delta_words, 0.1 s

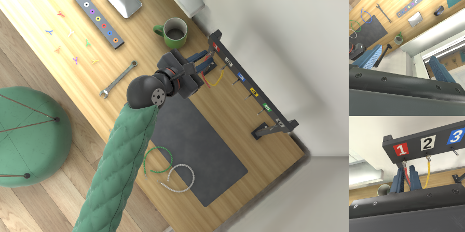R 81 883 247, 68 50 54, 62 0 -78, 14. L -124 611 470, 0 100 0, 11 0 99, 110. Camera 1200, 0 99 11, 100 0 0

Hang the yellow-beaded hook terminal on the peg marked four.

R left 11 near 11 tipaway 0 L right 0 tipaway 0
